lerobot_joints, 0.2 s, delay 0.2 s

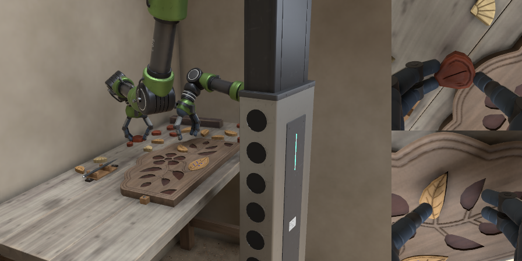R joints 3 -14 111 40 -93 97, 385 -166 73, 1 0 -100, -11 -99 0, 58, tips 0 -38 145, 12 37 147, -12 37 147. L joints -20 16 80 36 -107 68, 510 -4 85, 11 -3 -99, -74 -67 -6, 38, tips 0 28 145, 12 -27 146, -12 -28 146. Torso joints 730. Base. Camera -628 1000 560, 61 -74 -29, -78 -63 -3
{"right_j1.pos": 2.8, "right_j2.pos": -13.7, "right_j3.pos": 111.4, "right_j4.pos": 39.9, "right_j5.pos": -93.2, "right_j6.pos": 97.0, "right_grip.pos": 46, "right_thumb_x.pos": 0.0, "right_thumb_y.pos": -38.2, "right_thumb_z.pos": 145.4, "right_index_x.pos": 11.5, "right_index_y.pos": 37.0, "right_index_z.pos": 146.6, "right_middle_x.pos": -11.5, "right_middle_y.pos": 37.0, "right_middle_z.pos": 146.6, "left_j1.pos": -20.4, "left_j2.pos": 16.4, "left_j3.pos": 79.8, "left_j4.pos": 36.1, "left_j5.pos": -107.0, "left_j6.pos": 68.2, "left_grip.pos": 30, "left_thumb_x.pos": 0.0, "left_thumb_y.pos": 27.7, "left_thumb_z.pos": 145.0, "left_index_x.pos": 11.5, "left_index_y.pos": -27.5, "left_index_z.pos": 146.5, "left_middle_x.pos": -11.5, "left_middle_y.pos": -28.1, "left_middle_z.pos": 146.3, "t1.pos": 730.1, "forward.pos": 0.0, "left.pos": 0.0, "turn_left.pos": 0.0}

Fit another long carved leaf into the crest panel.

{"right_j1.pos": 13.8, "right_j2.pos": -17.5, "right_j3.pos": 119.6, "right_j4.pos": 31.3, "right_j5.pos": -109.0, "right_j6.pos": 53.3, "right_grip.pos": 46, "right_thumb_x.pos": 0.0, "right_thumb_y.pos": -38.2, "right_thumb_z.pos": 145.3, "right_index_x.pos": 11.5, "right_index_y.pos": 37.4, "right_index_z.pos": 146.5, "right_middle_x.pos": -11.5, "right_middle_y.pos": 37.1, "right_middle_z.pos": 146.4, "left_j1.pos": -24.3, "left_j2.pos": 3.0, "left_j3.pos": 100.5, "left_j4.pos": 21.4, "left_j5.pos": -110.2, "left_j6.pos": 35.6, "left_grip.pos": 19, "left_thumb_x.pos": 0.0, "left_thumb_y.pos": 21.7, "left_thumb_z.pos": 144.0, "left_index_x.pos": 11.5, "left_index_y.pos": -22.1, "left_index_z.pos": 145.4, "left_middle_x.pos": -11.5, "left_middle_y.pos": -22.1, "left_middle_z.pos": 145.3, "t1.pos": 730.1, "forward.pos": 0.0, "left.pos": 0.0, "turn_left.pos": 0.0}
